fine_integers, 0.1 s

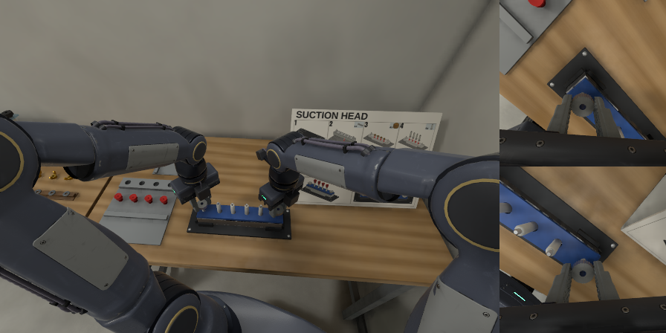R 390 75 82, 1 0 -100, 86 -52 0, 29. L 330 283 82, 0 0 -100, 85 -52 0, 29. Base. Camera 46 29 632, 63 24 -74, 36 -93 0
38970,7543,8182,27322,15443,62,2904,32964,28258,8233,-27375,-15387,-44,2867,0,0,0

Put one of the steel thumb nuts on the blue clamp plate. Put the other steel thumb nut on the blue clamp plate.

39019,7715,8018,27318,15452,61,65,32898,28173,7856,-27382,-15364,-39,0,-3,-1,0
